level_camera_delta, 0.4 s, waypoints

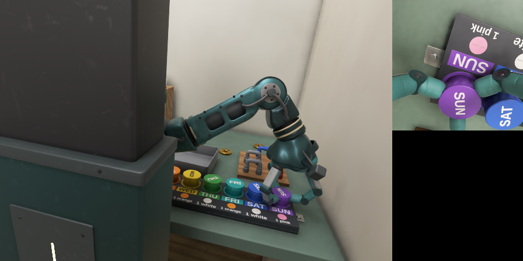R 220 295 445, 1 100 0, -91 1 41, 36, tips 0 -24 133, 24 14 133, -24 14 133. Base. Camera 317, 3 31 95, 100 -9 0

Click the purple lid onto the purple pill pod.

R500490500500500502485t500517491i476486485m524486485 B500500500
